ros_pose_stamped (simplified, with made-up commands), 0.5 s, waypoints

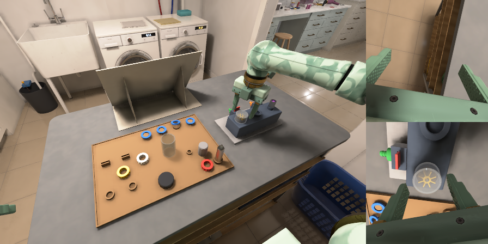R 498 -447 122, 0 2 -100, -93 -36 -1, 62. L 476 363 80, 42 0 -91, 0 -100 0, 110. Base. Head -25 44. Camera 161 -35 526, 65 -30 -70, -42 -91 0
right_pose: {position: {x: 0.4977, y: -0.4471, z: 0.1220}, orientation: {x: -0.825, y: 0.566, z: 0.004, w: 0.008}}
right_gripper: {position: 0.0620}
left_pose: {position: {x: 0.4757, y: 0.3628, z: 0.0797}, orientation: {x: -0.976, y: 0.000, z: -0.217, w: 0.000}}
left_gripper: {position: 0.1100}
base: {forward: 0.0000, left: 0.0000, turn_left: 0.000}
head: {pan: -0.437, tilt: 0.769}

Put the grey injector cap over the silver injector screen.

right_pose: {position: {x: 0.4801, y: -0.3589, z: 0.1262}, orientation: {x: -0.933, y: 0.359, z: 0.003, w: 0.004}}
right_gripper: {position: 0.0500}
left_pose: {position: {x: 0.4755, y: 0.3630, z: 0.0798}, orientation: {x: -0.976, y: 0.000, z: -0.217, w: 0.000}}
base: {forward: 0.0000, left: 0.0001, turn_left: 0.000}
